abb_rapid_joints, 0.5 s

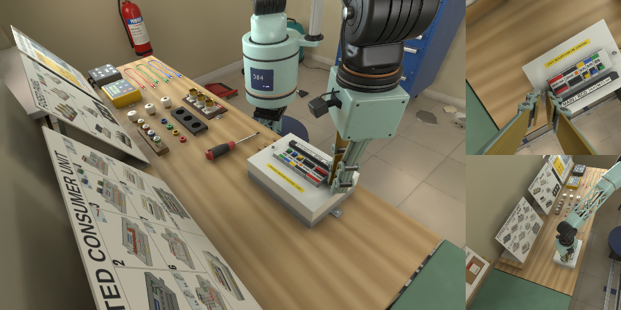R joints -30 51 72 0 57 -86, 858 470 93, 0 0 -100, -90 -43 0, 13. Torso joints 41. Base. Camera 1275 465 534, -63 -39 -67, -44 89 -10
MoveAbsJ [-29.6,50.5,72.1,-0.1,57.1,-85.6], vmax, fine, tool0;
g_MoveTo 13.4;
Set_torso [40.7];
Set_base [0.0,0.0,0.0];

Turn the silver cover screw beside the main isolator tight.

MoveAbsJ [-29.6,50.2,72.8,0.0,56.7,-105.0], vmax, fine, tool0;
g_MoveTo 7.4;
